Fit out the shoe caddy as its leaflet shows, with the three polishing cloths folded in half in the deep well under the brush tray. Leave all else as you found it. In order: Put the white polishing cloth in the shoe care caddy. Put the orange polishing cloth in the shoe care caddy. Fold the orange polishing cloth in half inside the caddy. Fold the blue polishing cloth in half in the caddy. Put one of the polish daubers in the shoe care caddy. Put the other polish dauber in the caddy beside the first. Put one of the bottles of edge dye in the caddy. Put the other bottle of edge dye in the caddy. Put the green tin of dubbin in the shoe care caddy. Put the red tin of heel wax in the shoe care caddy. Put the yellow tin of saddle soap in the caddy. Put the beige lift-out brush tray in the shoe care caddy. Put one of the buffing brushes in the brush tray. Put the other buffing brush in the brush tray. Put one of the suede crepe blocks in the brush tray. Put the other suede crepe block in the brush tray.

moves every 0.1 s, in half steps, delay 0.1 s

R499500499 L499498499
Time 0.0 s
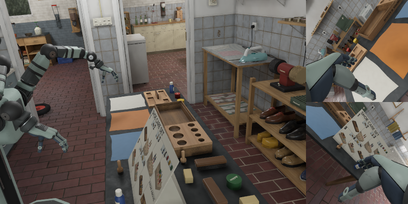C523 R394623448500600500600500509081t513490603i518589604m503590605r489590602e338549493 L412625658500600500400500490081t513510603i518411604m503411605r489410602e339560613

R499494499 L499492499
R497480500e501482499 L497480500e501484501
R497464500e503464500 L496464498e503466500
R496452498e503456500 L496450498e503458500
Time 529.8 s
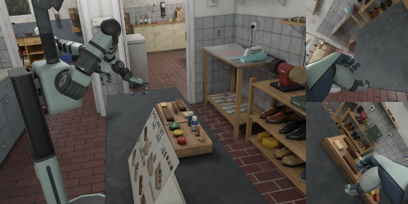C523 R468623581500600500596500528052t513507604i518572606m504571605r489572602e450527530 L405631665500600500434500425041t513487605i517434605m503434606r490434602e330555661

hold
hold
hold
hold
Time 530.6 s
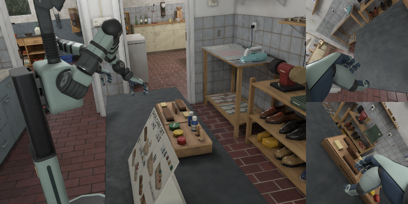C523 R468624581500600500596500527052t513507604i518572606m504571605r489572602e450527530 L405631665500600500434500425041t513487605i517434605m503434606r490434602e330556661

hold
hold
hold
hold
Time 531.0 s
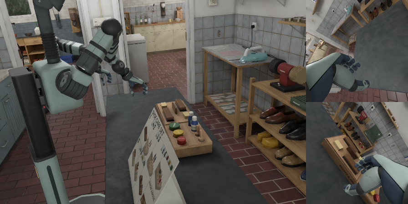C523 R468623581500600500596500528052t513507604i518572606m504571605r489572602e450527530 L405631665500600500434500425041t513487605i517434605m503434606r490434602e330556661

hold
hold
hold
hold
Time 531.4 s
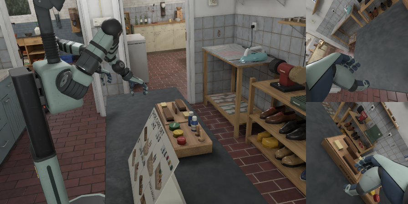C523 R468623581500600500596500528052t513507604i518572606m504571605r489572602e450527530 L405631665500600500434500425041t513487605i517434605m503434606r490434602e330556661

hold
hold
hold
hold
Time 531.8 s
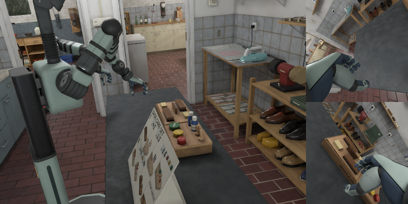C523 R468623581500600500596500528052t513507604i518572606m504571605r489572602e450527530 L405631665500600500434500425041t513487605i517434605m503434606r490434602e330556661

done
